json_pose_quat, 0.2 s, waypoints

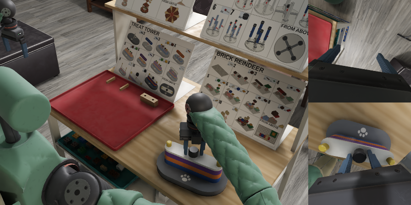R 466 -403 119, 0 0 -100, 48 -88 0, 46. L 517 551 226, 0 0 -100, 0 100 0, 110. Camera -339 -710 989, 68 40 -61, 52 -86 1
{"right": {"position": [0.466, -0.403, 0.119], "rotation": [0.001, 0.969, 0.246, -0.002], "gripper": 0.046}, "left": {"position": [0.517, 0.551, 0.226], "rotation": [0.001, 0.000, -1.000, -0.001], "gripper": 0.110}}

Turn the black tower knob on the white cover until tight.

{"right": {"rotation": [0.000, 0.887, 0.461, 0.002]}, "left": {"position": [0.517, 0.551, 0.227]}}
